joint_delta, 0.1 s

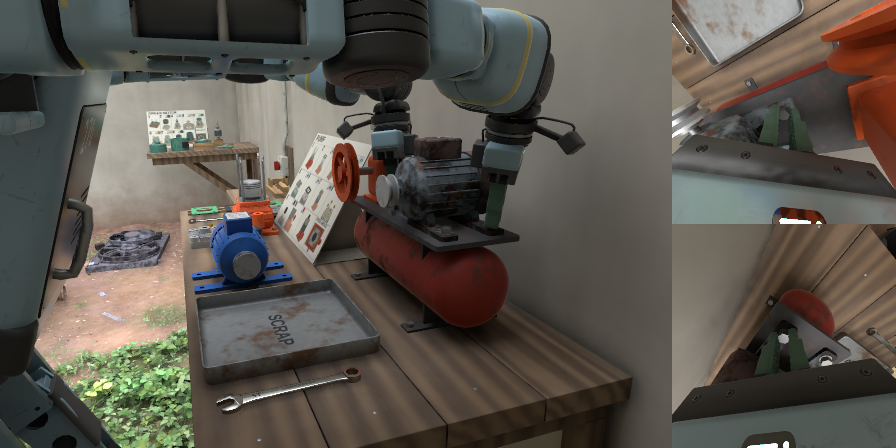R joints 108 9 -102 41 -72 76 74, 651 -102 190, 0 18 -98, -69 -71 -13, 14. L joints 112 19 -105 72 -76 70 -169, 575 75 190, 0 -17 -99, 64 76 -13, 14. Torso joints 466. Base. Camera 185 -695 378, 32 91 -26, 94 -34 -2

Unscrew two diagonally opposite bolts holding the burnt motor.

R494499518498483506229486 L506499488502507491771486 B500500500
